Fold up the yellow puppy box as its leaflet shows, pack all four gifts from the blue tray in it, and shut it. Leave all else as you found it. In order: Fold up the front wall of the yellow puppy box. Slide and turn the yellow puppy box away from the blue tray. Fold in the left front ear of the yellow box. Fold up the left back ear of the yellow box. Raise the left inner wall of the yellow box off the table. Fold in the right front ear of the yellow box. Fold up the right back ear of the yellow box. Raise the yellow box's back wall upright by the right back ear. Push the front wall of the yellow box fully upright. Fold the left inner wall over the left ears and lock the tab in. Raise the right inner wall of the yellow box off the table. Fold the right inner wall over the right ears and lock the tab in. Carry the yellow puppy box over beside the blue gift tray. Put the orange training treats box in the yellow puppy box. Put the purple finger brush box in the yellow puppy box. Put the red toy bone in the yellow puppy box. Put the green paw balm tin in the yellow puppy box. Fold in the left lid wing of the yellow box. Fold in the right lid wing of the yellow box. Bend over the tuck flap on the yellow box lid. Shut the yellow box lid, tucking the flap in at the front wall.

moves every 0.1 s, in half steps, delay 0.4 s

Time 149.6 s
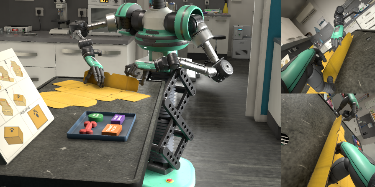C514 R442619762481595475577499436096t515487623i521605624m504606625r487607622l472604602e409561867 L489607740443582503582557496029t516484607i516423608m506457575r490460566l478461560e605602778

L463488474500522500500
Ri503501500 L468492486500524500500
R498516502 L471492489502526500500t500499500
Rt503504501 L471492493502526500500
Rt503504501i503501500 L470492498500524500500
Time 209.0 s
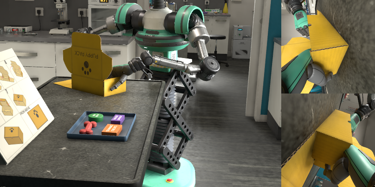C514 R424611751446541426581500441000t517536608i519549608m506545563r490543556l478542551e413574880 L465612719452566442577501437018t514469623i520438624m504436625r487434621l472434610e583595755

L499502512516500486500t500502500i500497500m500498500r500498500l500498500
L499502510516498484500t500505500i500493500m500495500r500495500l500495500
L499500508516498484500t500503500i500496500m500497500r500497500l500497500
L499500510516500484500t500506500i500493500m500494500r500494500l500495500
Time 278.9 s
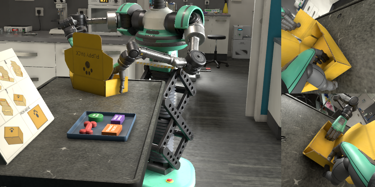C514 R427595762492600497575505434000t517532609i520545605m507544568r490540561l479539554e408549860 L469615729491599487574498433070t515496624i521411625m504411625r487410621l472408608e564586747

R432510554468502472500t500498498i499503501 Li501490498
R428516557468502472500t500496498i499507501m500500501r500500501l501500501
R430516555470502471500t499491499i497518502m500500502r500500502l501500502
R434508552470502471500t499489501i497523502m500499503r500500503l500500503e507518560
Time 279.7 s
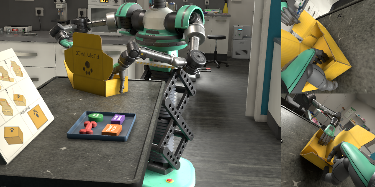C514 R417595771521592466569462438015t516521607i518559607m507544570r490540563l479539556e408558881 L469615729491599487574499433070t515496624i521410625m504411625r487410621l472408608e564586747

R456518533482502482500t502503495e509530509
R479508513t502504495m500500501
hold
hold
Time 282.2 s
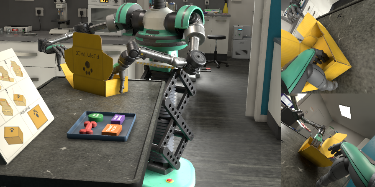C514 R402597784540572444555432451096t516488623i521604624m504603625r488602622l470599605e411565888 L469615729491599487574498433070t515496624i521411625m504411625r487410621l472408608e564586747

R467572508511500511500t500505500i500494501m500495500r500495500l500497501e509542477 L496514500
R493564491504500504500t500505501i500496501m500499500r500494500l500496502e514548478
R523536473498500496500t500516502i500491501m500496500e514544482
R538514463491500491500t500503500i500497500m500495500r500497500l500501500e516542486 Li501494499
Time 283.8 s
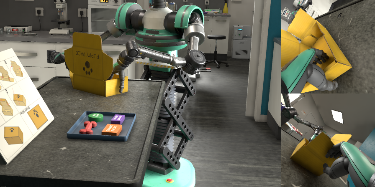C514 R417602768543560433546422459028t516533622i521572625m504580624r488586622l472589609e422589881 L469615729492599487574497433072t515496624i521407625m504411625r487410621l472408608e564586747

R535528472523500523500i501507500 Li500506501
R520530482529498527500
R513524488532496528500 Li500507500
R511524491532496528500t500501500i500501500r500499500l501501500
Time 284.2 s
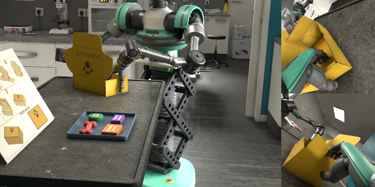C514 R430601757533565432551427455053t515512624i520580625m504581625r488582622l472584610e422589878 L469615730492599487574497433072t515496624i521408625m504411625r487410621l472408608e563586747

R509524493531498527500t500507500i500496500m500499500r500495500l501495500 Li500508501
R507524493531498527500t500509499i500495500m500498500
R507524493531498527500i500495500 Li501509501
R507524493529498525500t502506500i500495500m500497500r500498500l500498499 Lt500499501i501509501
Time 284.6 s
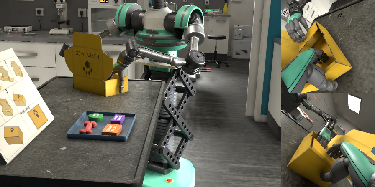C514 R433606755523580444562444445058t515511624i521585625m504583625r488583622l472585610e418584875 L469615730492599487574497433072t515496624i521408625m504411625r487410621l472408608e563586747

R505524495527500521500m500498500 Li501510501
R504522498524500519500t502506500i500496500m500498500r500497500l500498500 Li500510501
R502520498526500517500t502507500m500498500 Lt500497500i500507501m500501500r500502500l500502501
R500518498528498515500t502508499i500496500m500497500r500497500l500498500 Lt500493500i500506500m500502500r500505500l500505501
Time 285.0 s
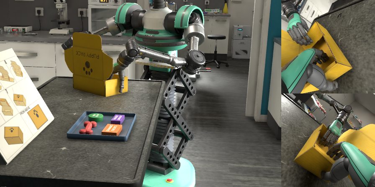C514 R434611755507593463571469437051t514516624i521582625m504581625r488578622l473580610e414577869 L469615730492599487574497433072t515496624i521408625m504411625r487410621l472408608e563586747

R498516498530500513500t502509499i500495500m500497500l500498500 Li500505500
R498516498531500510500t501509499i500494500m500497500r500497500l500497500 Lt500494500i500506500m500502500r500504500l500503500
R498512500525500507500t501509499i500494500m500496500 Li500507501m500502500l500500499
R498510500t501510498i500494499m500496499r500497500l500497500 Lt501496500i500509501m500503500r500503500l499499498
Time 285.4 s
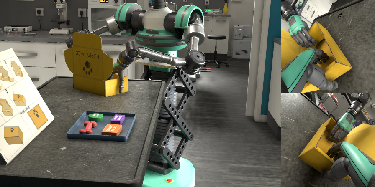C514 R434615755492598482574494433044t515519624i521578625m504578625r488575622l473577609e414573859 L469615730492599487574497433071t515496625i521408625m504411625r487411621l472409609e564586747

R498508502504500502500t501511498i500494499m500496499r500497500l500497500 Lt501495500m500503500r500503500l499499498
R496508502t501512497i500494499m500496499r500497500l500497500 Li500510501m500503500r500503500l499501498
R496506502t501512498m500497500 Lt500497500
R496506502t502512497i500493499m500497500r500498500l500498500 Lt500499500i500509500
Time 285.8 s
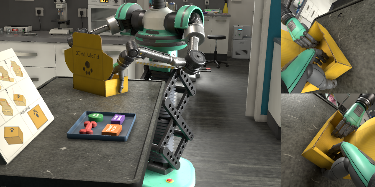C514 R433617756485599500574511433033t515525624i520572625m504574625r488572622l473574609e415571853 L469615730492599487574497433065t515490625i521407625m504414625r487416621l473418611e564586747

Rt502513497i500491499m500496500r500498500l500498500 Lt500501500i500508500m500499500
Rt502514496i500490498m500494499r500497499l500498500
R496504502500498496500t502515496i500489498r500497499l500498500 Lt500502500i500506501
R495502505495498493500t502517496i500489498m500494499r500497499e496498515
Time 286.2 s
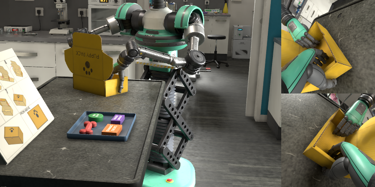C514 R432617757485599501574512433028t515528623i520571624m504571624r488570622l473571609e415571853 L469615730492599487574497433062t515489624i521407625m504417625r487419621l472418609e564586747

R491500507490500487500
R489496509484500480500t502518495i500487497m500492498l500498500 Lt500501500
R493498507480500488500t502518494i500485496m500491497r500497499l500497500
R498502504483500506500t502517494i500485496m500490497r500496499l500497500
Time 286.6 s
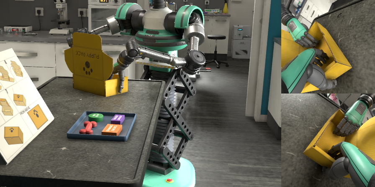C514 R432617757486599500574510434024t515530623i520570625m504570625r488568621l473569609e414571854 L469615730492599487574497433063t515491624i521410625m504416625r487419621l472418609e563586747

R504504500489500513500t502516494i500485496m500491497r500496499l500497500 Li500503500m500499500
Rr500499500
R502502498t503518493i499488496m501494498r500499500
Rt503521492i499488496m501494498l500498500
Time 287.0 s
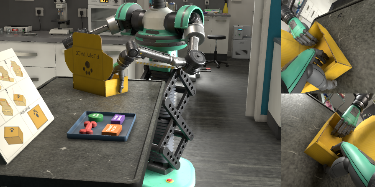C514 R431617758494599490574498433014t515536622i521565625m504566624r488566621l472566609e413572861 L469615730492599487574497433064t515492624i521411625m504416625r487419621l472418609e564586747

Rt503521492m500494498r500499500
Rt503521491i500488496m500495499r500499500l500498500
R505500495496500502500t504522490i500487495m500494498r500499500l500498500
R501500492487500512500t503517494i500490497m500495499l500498500
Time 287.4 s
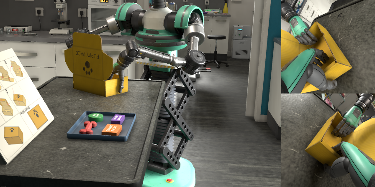C514 R430618758488598487574500433006t515539621i521560624m504561623r488564620l472564609e413572862 L469615730492599487574497433065t515493624i521411625m504415625r487419621l472418609e563586747

R497498488476500521500t502511496i499494498m500497499
R492496487469498528500t501506498i499498499m500499499r500501501
R490496485467500528500t500502500i499499500m500499500
R488494485467500528500t499500500i500501500m500499499r500501501
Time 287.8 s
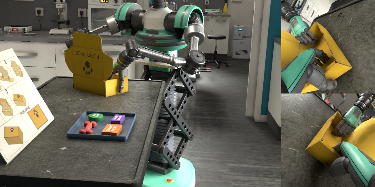C514 R430618759487598486574500433004t515540622i521558624m504559624r488563620l472561609e413572862 L469615730492599487574497433065t515493624i521411625m504415625r487419621l472418609e563586747

R488494487467500528500t498499500i500501500m501500500
R489494489467500530500t498499500i500501500
R489492489467500528500m500500501
R489488489469500528500t500501500
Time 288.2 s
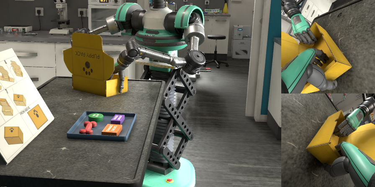C514 R429617756470589467575500433007t516538623i521559624m504560624r488563621l472561609e412573869 L469615729492599486575497433065t515493624i519411625m504415625r487419621l472418609e564586747

R489488491471500526500
R493492495482500516500
Rt500499500
R498500498t500498501i500500501l500499500
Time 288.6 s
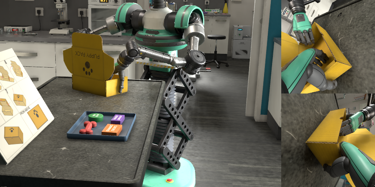C514 R426614753454572448575500434009t515537623i521561624m504561625r488564622l472561609e413575875 L469615729492599486575497434065t515493624i519411625m504415625r487419621l472418609e564586747

Rt501500500i500499500
Rt501506499i500496499m500497499r500499500
Rt501512496i500493498m500496498l500499500
Rt502515494i500491497m500495497r500498499l500498500
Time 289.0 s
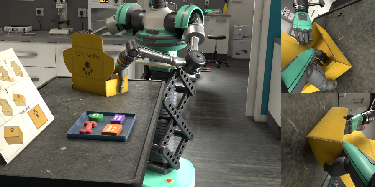C514 R425612751448561441575500434010t515536623i521562625m504562626r488564622l472560609e414576877 L469615729492599486575497434065t515493624i519411625m504415625r487419621l472418609e564586747

Rt501512496i499493498m500495498
R498504500i499492497
R498508500500502500500t502514495i499491497m500494498
R498516498t502517493i500490497m500493498r500499500
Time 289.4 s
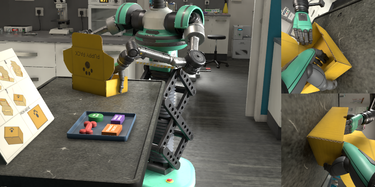C514 R425613751448562441575500434005t515540623i521560625m504561625r488562621l472559610e414576877 L469615729492599486575497433065t515493624i519411625m504415625r487419621l472418609e564586747

R498522498t503519492i500488496m500493497l501498499
R498530500i500489496
R496536500r500498500
R496536500t504519491
hold
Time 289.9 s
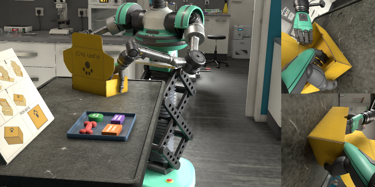C514 R425613751447561441575500434004t514540623i521559625m504560625r488562621l472559610e414577877 L469615729492599486575497434065t515493624i519411625m504415625r487419621l472418609e564586747

hold
hold
hold
hold
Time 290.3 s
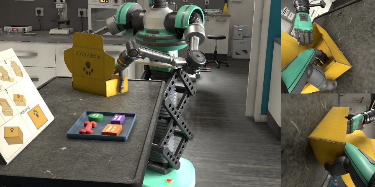C514 R425614751448561440575499434004t512540622i521559624m503560625r487561621l471559609e415577877 L469615729492599486575497434065t514493624i519410625m504415625r487419621l472418609e563586747

R496534498t504513496i500493498m501496499l501499500 L500504498l500499500
R496536498500500502500t501503499i500498500m500499500r500499500l501500500 L501496494i502505501m500501500r500496500l500495500
R496538500t500499500i500501500m500501500r500501500l500501500 L499492492498500498500t501495500i502504501r501500500l500499500
R494540501t501499500i500502500m500502500r500502500l500502500 L497488488498498502500t501491500i501504500m500502500r501500500
R492540501498500504500t501499500i500503500m500503500r500503500l500502500 L497488488496498504500t501490500i500504500m500503500r500501500l500501500
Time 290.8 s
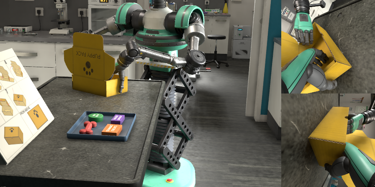C514 R425614751448561441575499434004t512540622i521559624m503560625r487561621l471559609e415577876 L469615729492599486575497434065t514493624i519410625m504415625r487419621l472418609e563586747

R492538501499500506500t501502499i500501500m500501500r500501500l501500500 L496490486496498504500t500499500i500501500m500502500r500502500l500502500
R494528501504498502500t501499499i500503500m500503500r500503500l501503500 L496492486496500504500t499500500i500505500m500504500
R496516502511496495500t502499499i500501500m500502500r500502500 L496494486496500504500t500497500i500503500m500501500r500504500l500504500
R496502502515494488500 L497492488496498504500t500490499i500505500m500502500l500503500
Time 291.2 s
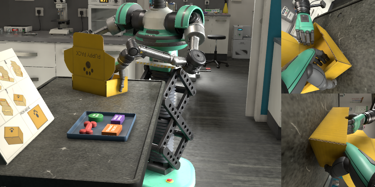C514 R426615751449563441575499434008t511537623i521559625m504561625r487562621l470560609e414577876 L470614729492599485575496434058t515488624i521415625m504416625r488418621l472416609e564585746

R498490502516494486500 L499492490496498504500t500497500i500504500m500504500r500504500l500505500
R500482500518496486500t500499501l500501500e489474479 L501490490497498506500t500499500i500505500m500505500r500504500
R504480500520498484500t501496501i500502500m500501500l501505500 L501492490495500507500t500498500i500505500m500505500r500505500l500505500
R502484498522498481500t502495502 L501492490495498507500i500505500m500505500r500504500
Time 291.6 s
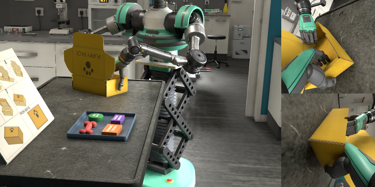C514 R426616752454571446576500435013t512535622i521562625m504564625r487565621l471563609e413574874 L469612726489598482576497435048t515483624i521420625m504420625r488421621l472420609e565585746

R502486496522498479500i500502501r500501500l501503500 L501492490497498506500t500497500i500505500m500505500r500505500l500505500
R502488496524500481500t501497501 L501492490496498504500t500497500i500505500m500505500r500504500
R502488496524500481500i500501500 L501492492496500504500t500497500i500505500m500505500r500505500l500505500
R502488498524500481500 L501492492497500506500t500497500i500504500m500505500r500504500
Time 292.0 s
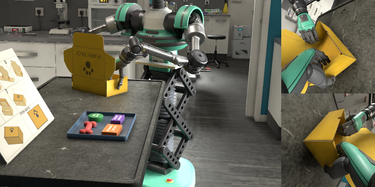C514 R426613753464582456577500437016t513533623i521563625m504565625r487565621l472566609e411570869 L469610724485597479576498435038t515479624i521427625m504425625r488427621l472425609e566585746

R500490498522500481500i500501500 L501492492497498506500t500497500
R500492498515500488500 Lt500498500i500502500m500501500
Lt500493499i500505499m500502500
L500500500t499500500i500501500m500501500
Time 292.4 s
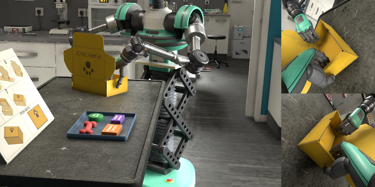C514 R427612752474591469577500437020t514529624i521564625m504565625r487566621l472568609e411569864 L469608722482596477577499436029t515476624i521432625m504431625r488432621l472430609e567585746

R500502502500500500500t501502500i500497500m500498500r500498500l500497500 Lt500495499i500503499m500502499r500507500l501507500
Rt501504500i500495500m500496500r500496500l500495500 Lt500500501i500501500m500502500r500502500l501502500
R500500500i500495500r500496500l500494500 Lt500497500i500504500m500504500r500505500l500505500
Rt500503500i500495500m500496500r500496500l500494500 Lt500498501m500504501r500505500l500504500
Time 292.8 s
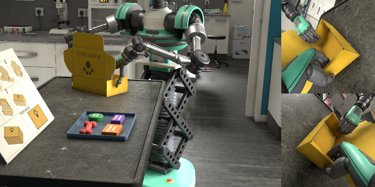C514 R427610752482596478578500437021t514529624i521566625m504565625r487566621l472568609e412568859 L469607721480595475578500437021t516472624i521436625m504434625r488434621l472432609e568585746

Rt500503500i500495500m500496500r500496500l500494500 Lt500496500i500504500m500505500
Rt500498500i500495500m500496500r500496500l501494500 Lt500496500i500504500m500505500r500505500l500505500
Ri500494500m500496500r500495500l501494500 L500500500t499500500i500504501m500505500r500505500l500505500
Ri500494500m500496500r500495500 Lt500501500i500504500m500505500r500505500l500505500
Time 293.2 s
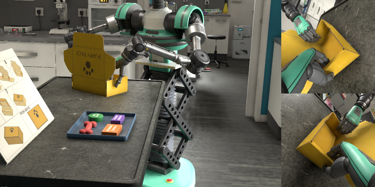C514 R427610752482596478578500437014t515532624i521561625m504561625r487562621l472562609e412568859 L469607721480595475578500437015t515469624i521440625m504438625r488439622l472437609e568585746

Rm500496500r500495500 Li500506500m500505500r500500499l500505500
Ri500499499m500495500r500495500 Lt500494499i500503499m500501499r500501499l500505500
Rt500504500i499495499m501500500r500494500l500496500 Lt501486496i500505497m500501498r500502499
Rt501510498i499492498m501499499r500498499 Lt501481494i499507496m500503498r500501499
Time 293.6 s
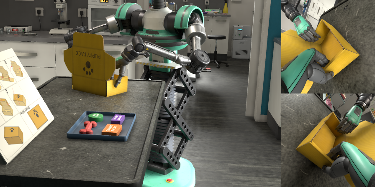C514 R427610752482596478578500437010t515531624i521555626m504557625r487557621l473556610e412568859 L469607721480595475578500437009t515467625i521443626m504444626r488445622l472443609e568585746

Rt501516495i499489496m501498498r501496498 Lt501482494i499509497m500504498r500502499
Rt502518494m500497498r501496498l501497499 Li499509497m501505498l501502499
Rt502519494i499489496m500496499r501497499
hold
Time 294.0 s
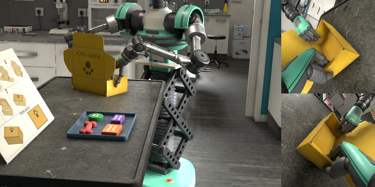C514 R427610752482596478578500437007t515531625i521552626m504554625r487552622l472552610e412568859 L469607721480595475578500437006t515466624i521446625m504445625r487446622l472448610e568585746

hold
hold
hold
hold
R498484502 L500482500
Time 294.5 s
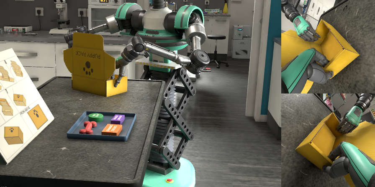C514 R427610752482596478578500437004t515531624i521550626m504552625r488552622l472551610e412568858 L469607721480595475577500437005t515465624i521446626m505445625r487445621l472447609e568585746

R498466504 L502464502
R504448514500500500500 L508446513
R513444527500498500500 L517442528500496500500
R516440534500496500500 L523438538500494500500
R516442534t501519494l502498499e489474525 L523442538500494500500
R509462523500498500500 L513462525
L507484509
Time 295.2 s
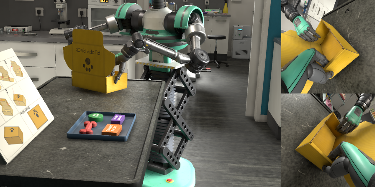C514 R428605753482596478578500437004t515531624i521550626m504552625r488552622l472551610e411566859 L469602722480595475577500437005t515465624i521446626m505445625r487445621l472447609e568583745

Lr501503499l502502499
hold
hold
B499501499
